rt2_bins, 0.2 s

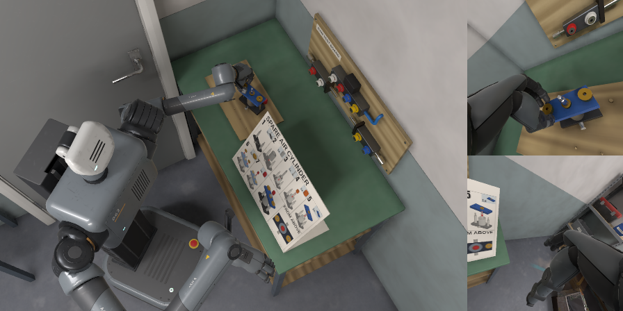R 505 2 296, 0 0 -100, 100 0 0, 96, tips 17 -13 122, 29 106 124, 6 107 125, -18 107 121. L 182 666 113, 1 -1 -100, -16 -99 1, 27, tips 17 -26 123, 26 -70 125, 6 -69 124, -13 -40 60. Camera 621 -265 1745, -20 35 -91, 91 41 -4

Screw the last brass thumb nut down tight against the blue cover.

0 128 128 128 128 128 128 0 128 128 128 128 128 128 128 128 128 128 128 128 128 128 128 128 128 213 181 128 128 128 128 128 128 128 128 128 128 128 130
